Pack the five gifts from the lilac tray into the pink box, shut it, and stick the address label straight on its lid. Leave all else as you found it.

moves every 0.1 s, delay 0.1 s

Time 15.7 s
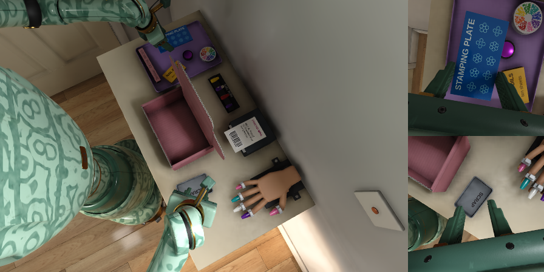C577 R496687254510594532595500469037e453655177 L467709387533593514539500408065e376658379

L460478467499524501500
L464479462499526501500e469475511
L471481457499527500500
L484486454500528500500
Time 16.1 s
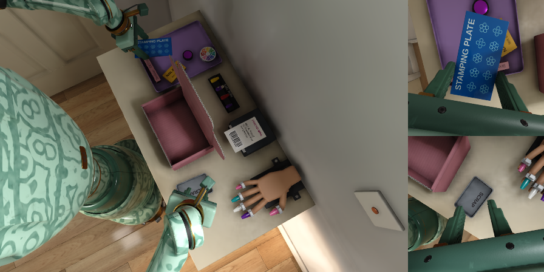C577 R496687254510594532595500469037e453655177 L451700373536593501503500400065e360647385

L496490452500528500500
L509495451499528500500
L519500451499528500500e538523494
L527503451499527500500e545530485
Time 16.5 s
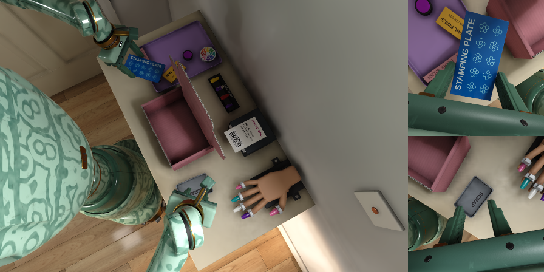C577 R496687254510594532595500469037e453655177 L448696353533593487464500407065e363646388

L530504452499525500500e549530480
L531504453500523500500e550526477
L531504453500523499500e550522475
L531504455499523499500e548517474
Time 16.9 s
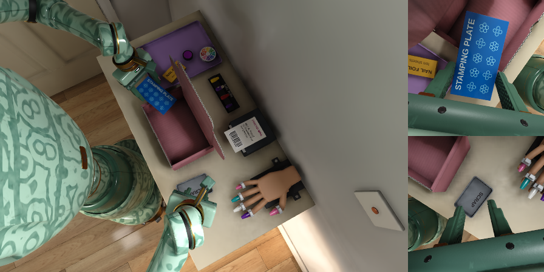C577 R496687254510594532595500469037e453655177 L460698332525594476432500426065e384658380

L528504458499521500500e544513473
L522503467500516500500
L515501477500511499500
L507500489
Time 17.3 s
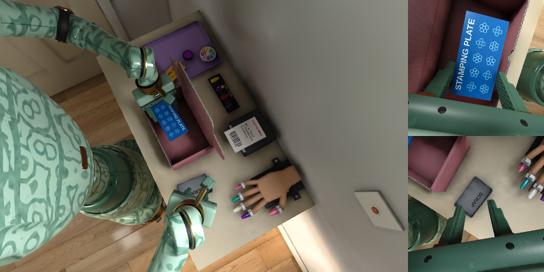C577 R496687254510594532595500469037e453655177 L472700315517594470413499450065e402664369

hold
L499500500500500500500
hold
L500501500
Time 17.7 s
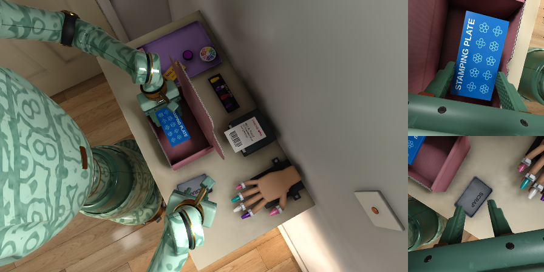C577 R496687254510594532595500469037e453655177 L474700312516594469411500454065e405664367

L501508501
L502518502
L504529502
L505535502
